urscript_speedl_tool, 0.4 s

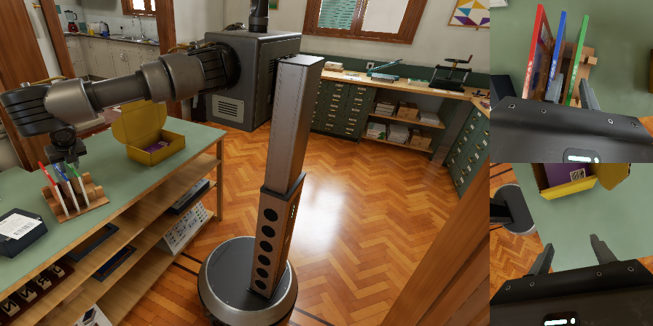R -292 477 1403, -11 97 -20, -88 0 48, 70. L -625 537 796, -31 91 28, 68 0 73, 32. Base. Camera 1479, 3 52 85, 100 -5 0

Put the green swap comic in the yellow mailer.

speedl(in_tool([0.000, 0.000, 0.000, 0.00, 0.00, 0.00]), a=5) # right
rq_move(94) # right
speedl(in_tool([-0.001, 0.002, 0.002, 0.00, 0.00, 0.00]), a=5) # left
rq_move(255) # left
set_base([0.000, 0.000, 0.000])
